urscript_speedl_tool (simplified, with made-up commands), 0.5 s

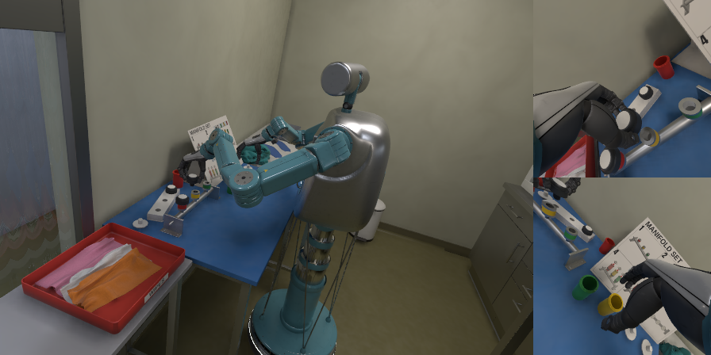R 9 556 1396, -5 100 1, -99 -5 15, 75, tips 15 2 124, 21 92 125, 4 92 125. L -203 565 1120, -2 100 1, 96 2 -27, 42, tips 15 -14 124, 21 -73 125, 4 -71 125. Base. Camera 724, 7 41 91, 98 -17 0

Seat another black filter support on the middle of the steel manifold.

right: speedl(in_tool([0.000, 0.000, 0.000, 0.00, 0.00, 0.00]), a=5)
right: rq_move(57)
right: set_thumb([0.000, 0.000, 0.000])
right: set_index([0.000, 0.000, 0.000])
right: set_middle([0.000, 0.000, 0.000])
left: speedl(in_tool([0.004, 0.031, 0.010, 0.00, 0.00, 0.00]), a=5)
left: rq_move(182)
left: set_thumb([0.000, 0.000, 0.000])
left: set_index([0.000, 0.000, 0.000])
left: set_middle([0.000, 0.000, 0.000])
set_base([0.000, 0.000, 0.000])
